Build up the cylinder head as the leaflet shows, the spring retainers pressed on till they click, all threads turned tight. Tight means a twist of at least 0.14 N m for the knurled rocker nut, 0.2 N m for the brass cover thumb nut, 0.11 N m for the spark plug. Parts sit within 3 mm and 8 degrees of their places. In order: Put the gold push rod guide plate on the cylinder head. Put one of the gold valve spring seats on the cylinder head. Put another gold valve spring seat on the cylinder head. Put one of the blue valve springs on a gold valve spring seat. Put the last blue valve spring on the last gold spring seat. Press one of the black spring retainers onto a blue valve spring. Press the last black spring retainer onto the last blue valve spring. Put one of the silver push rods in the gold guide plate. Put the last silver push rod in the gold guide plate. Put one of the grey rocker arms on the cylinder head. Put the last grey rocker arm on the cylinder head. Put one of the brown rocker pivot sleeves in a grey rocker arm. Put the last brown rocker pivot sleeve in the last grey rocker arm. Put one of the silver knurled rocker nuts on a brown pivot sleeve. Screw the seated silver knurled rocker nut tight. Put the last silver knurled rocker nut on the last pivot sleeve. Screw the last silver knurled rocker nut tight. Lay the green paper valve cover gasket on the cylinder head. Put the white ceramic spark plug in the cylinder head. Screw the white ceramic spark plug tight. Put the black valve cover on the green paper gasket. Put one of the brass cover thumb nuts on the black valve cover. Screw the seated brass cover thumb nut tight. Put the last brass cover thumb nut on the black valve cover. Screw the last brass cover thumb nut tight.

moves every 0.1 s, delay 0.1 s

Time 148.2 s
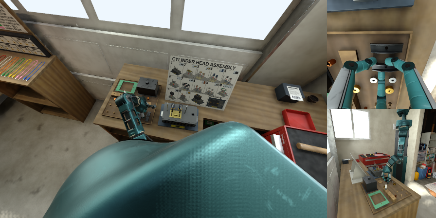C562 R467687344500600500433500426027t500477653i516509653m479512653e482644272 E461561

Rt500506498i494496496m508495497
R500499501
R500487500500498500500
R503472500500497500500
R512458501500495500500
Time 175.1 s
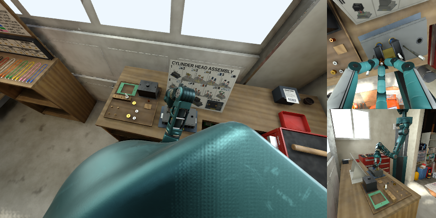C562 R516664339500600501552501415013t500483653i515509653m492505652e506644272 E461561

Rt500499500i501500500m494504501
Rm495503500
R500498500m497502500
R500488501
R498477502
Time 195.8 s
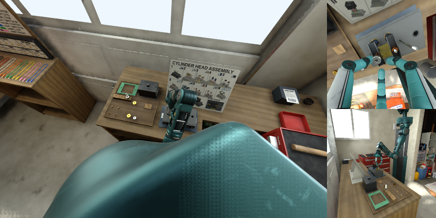C561 R520663337500600501544501410032t500469655i519511652m482510653e507644271 E461561

R486501527t500509497
R471500508t500502499i501501500
R472500484m509495497
R491500471m505497498
R516501472m502499500
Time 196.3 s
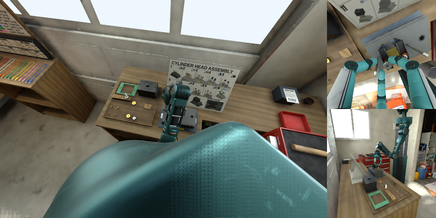C562 R513663339501600500544500410033t500479652i527516655m481511653e505643273 E461561

R529500492i491495497
R526500518i497498499
R512501531t500509498i499500500
R486501526t500509498
R471500508t500502500m502499499
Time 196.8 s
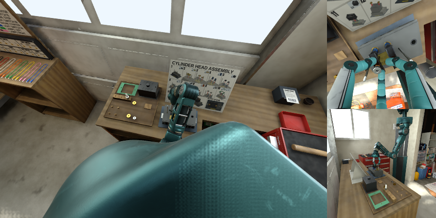C562 R520664342500600499544499410031t500478652i518510652m475514655e508642275 E461561

R472499484t500499500m509495496
R491500471
R516501472m501499499
R529500492i491495497
R526500518t500501500i497498499m499500501
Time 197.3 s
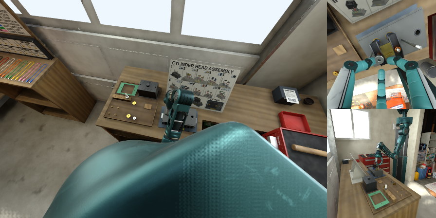C562 R517663335499600500544500410031t500473654i520512653m482511652e505645270 E461561

R512501531t500510498i499500500
R486501527t500509498
R471500508t500502499i502501501
R472499484m509495497
R491500471
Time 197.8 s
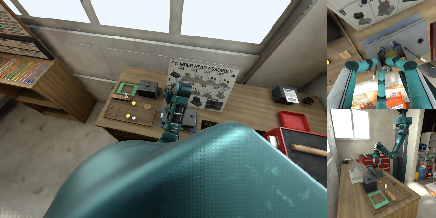C562 R513663343500600500544500410028t500480652i520511653m479512653e505642276 E461561

R516501472t500499500m502499499
R529500492i491495497
R526500518i497498499m499500500
R516501525t500509498
R495501510t500509497i501500500
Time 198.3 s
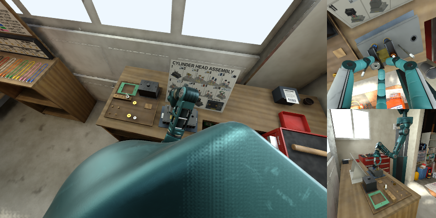C561 R522663340500600500544500410027t500475653i516510651m482511652e508643273 E461561

R484500497t500502500
Rm502499500
Rt500499501
R499500500t500499500
hold
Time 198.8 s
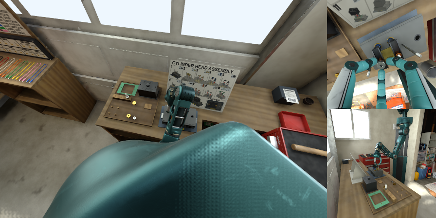C561 R517663340500600500544500410027t500479653i519511652m481511652e507643274 E461561

hold
R500500500
hold
hold
hold
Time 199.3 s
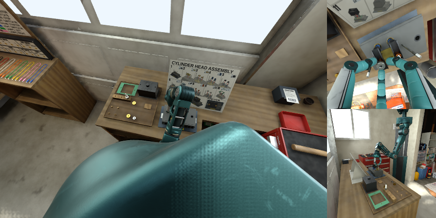C562 R517663340500600500544500410027t500478652i519511652m481511652e506643273 E461561

R495500512
R490500518
R486500500
R489500476
R507500469
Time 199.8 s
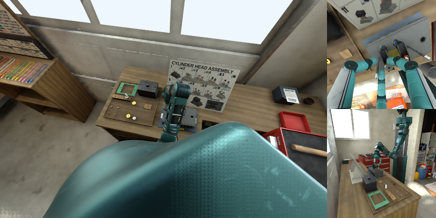C562 R513663342501600501544500410031t500478652i524514654m481511652e504643274 E461561

R524501477i492495498
R527499504
R521501527
R501502531t500512497
R478501519t500505499i502501501
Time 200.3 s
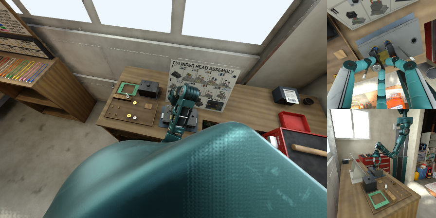C561 R522664342500600499544499410030t500477653i518510652m478513653e509643274 E461561

R470500496t500501500i501501500
R479500474m509495497
R504500470m503498499
R524500479t500499500i492495497m501500500
R529500505
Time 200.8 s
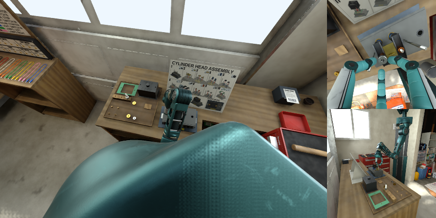C562 R516664336500600500544500410029t500477653i521512653m482511652e505645270 E461561

R522501527i498499500
R500501530t500511497
R477501519t500504499i503502502
R469500496t500501500
R479500475t500499500m509495497
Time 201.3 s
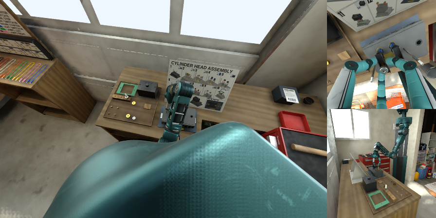C562 R514664344500600499544500410029t500479652i518511653m477513654e505642277 E461561

R505500471m503498499
R525501479i491495497m501500500
R529500505
R521500527i498499499
R499501530t500512497
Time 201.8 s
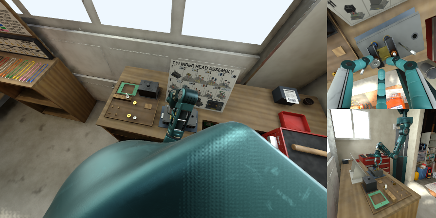C561 R521664339500600500544500410030t500472654i517510652m482511653e508644272 E461561

R477501519t500505499
R469500497t500501500m506496498
R479500475m508495496
R504500470m503498498
R525501479t500499500m501500500
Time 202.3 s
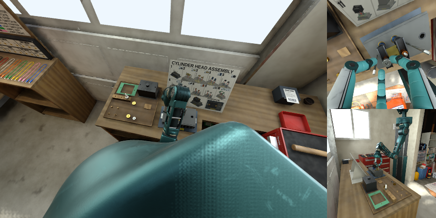C562 R513664337501600500544500410032t500479652i526515654m482511652e504644271 E461561

R529500505i495497499
R522500527i499499500
R499501530t500512497
R479502520t500505498
R481500502t500501500
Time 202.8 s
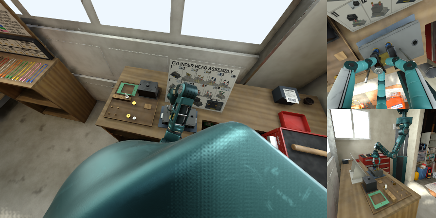C562 R518664343499600499544499410032t500479652i518510652m474515655e507642276 E461561

R496499487m509495497
R503499486m503498499
R504500493t500499500
Rm499500500
hold
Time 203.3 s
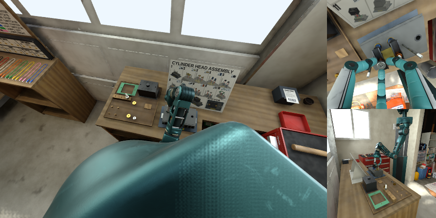C561 R517664340500600500544500410026t500478652i519511653m482510652e506644273 E461561

hold
hold
hold
hold
hold
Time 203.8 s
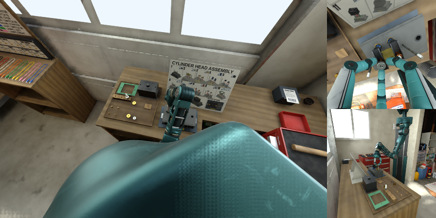C562 R517664340500600500544500410027t500478652i519511653m481511652e506644273 E461561

hold
R488500495
R481500489
R500500485
R522500488
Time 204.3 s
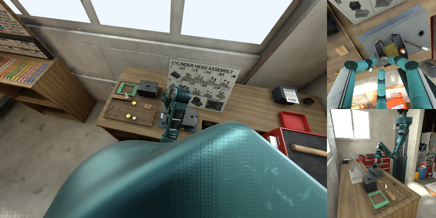C562 R513664337500600500544500410031t500477653i523513654m481511652e504644271 E461561

R527500507
R521500527t500506498
R501500529t500511497
R478501518t500504499
R470500497t500501500m507496498
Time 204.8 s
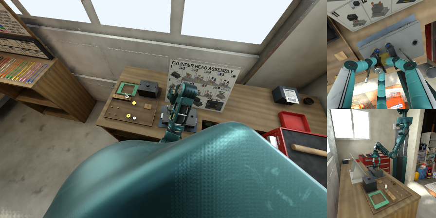C561 R518664343500600499544499410032t500479652i518511652m474515655e507642276 E461561

R479500476t500499500m508495497
R504500471m503498499
R522501476i491495497m501500500
R518500498
R504501516499498499500t500504499i498499499m499501500
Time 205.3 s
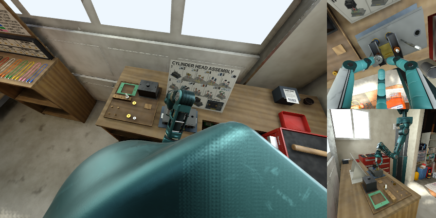C561 R517664335499600500544501410031t500471654i519511653m482510652e506645270 E461561

R501501518499487499500t500508498
R502501510500475500500t500506499
R501500502500468500500t500501500
R499499499500469500500
R498499498500480500500
